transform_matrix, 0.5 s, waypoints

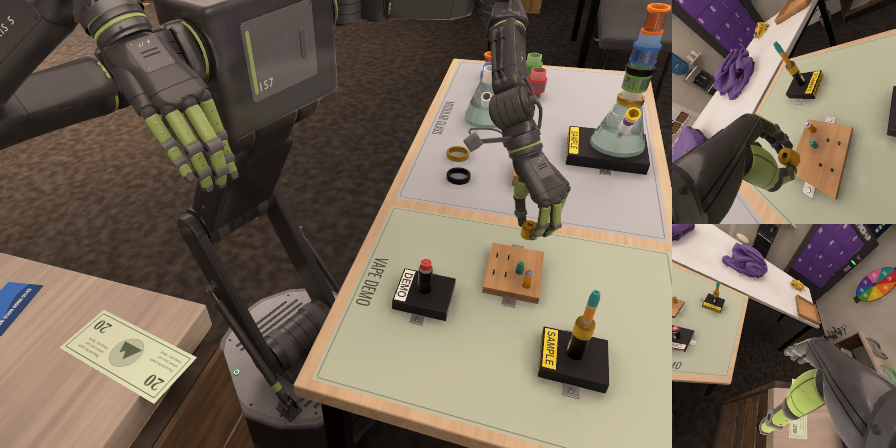R 340 -337 428, 0 0 -100, 100 0 0, 96, tips 15 -12 123, 21 106 124, 4 106 125, -13 107 122, -28 104 102. L 542 182 95, 1 0 -100, -96 30 -1, 21, tips 15 -28 124, 24 -64 126, 6 -63 125, -10 -40 64, -21 -39 58. Base. Camera 838 -587 738, -57 53 -63, 72 69 -7
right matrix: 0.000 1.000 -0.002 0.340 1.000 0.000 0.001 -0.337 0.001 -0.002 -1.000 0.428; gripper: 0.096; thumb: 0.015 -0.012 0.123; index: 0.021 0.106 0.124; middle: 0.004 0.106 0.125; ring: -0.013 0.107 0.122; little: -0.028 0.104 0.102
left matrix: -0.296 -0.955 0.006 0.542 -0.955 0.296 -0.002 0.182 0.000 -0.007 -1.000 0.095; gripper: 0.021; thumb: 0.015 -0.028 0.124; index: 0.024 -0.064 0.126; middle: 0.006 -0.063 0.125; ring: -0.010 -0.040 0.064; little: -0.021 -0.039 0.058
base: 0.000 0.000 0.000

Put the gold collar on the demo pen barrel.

right matrix: 0.000 1.000 -0.003 0.340 1.000 0.000 0.002 -0.338 0.002 -0.003 -1.000 0.428
left matrix: 0.095 -0.995 0.009 0.493 -0.995 -0.095 -0.001 0.077 0.002 -0.009 -1.000 0.137; gripper: 0.005; thumb: 0.016 -0.044 0.119; index: 0.023 -0.055 0.123; middle: 0.006 -0.056 0.122; ring: -0.010 -0.040 0.059; little: -0.021 -0.039 0.054
